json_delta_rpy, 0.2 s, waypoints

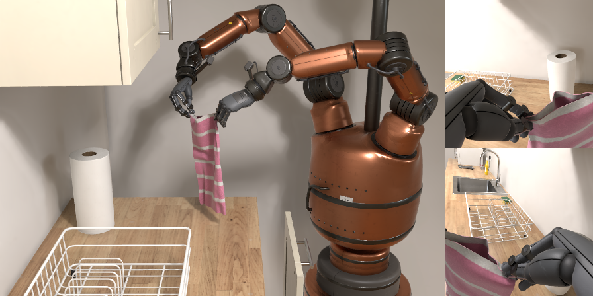R 601 -233 1236, 3 61 -79, 100 0 3, 0, tips 12 40 104, 20 40 105, 3 42 106, -11 38 102. L 602 -107 1240, 3 -60 -80, -100 0 -4, 0, tips 12 -38 104, 20 -45 106, 3 -35 103, -11 -39 102. Camera 1668 1024 1694, -65 -68 -33, -72 69 -1

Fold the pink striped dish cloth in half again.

{"right": {"position": {"x": -0.1, "y": 0.0, "z": 0.0}, "thumb": {"thumb_x": 2.8, "thumb_y": 20.7, "thumb_z": -9.3}, "index": {"index_x": -4.5, "index_y": -11.1, "index_z": -4.9}, "middle": {"middle_x": 0.6, "middle_y": -7.7, "middle_z": -4.4}}, "left": {"position": {"x": -0.1, "y": 0.0, "z": 0.1}, "thumb": {"thumb_x": 3.1, "thumb_y": -19.8, "thumb_z": -9.2}, "index": {"index_x": -4.2, "index_y": 17.2, "index_z": -7.0}, "middle": {"middle_x": 0.8, "middle_y": 2.6, "middle_z": -1.6}, "ring": {"ring_x": 0.0, "ring_y": -0.7, "ring_z": 0.0}}}
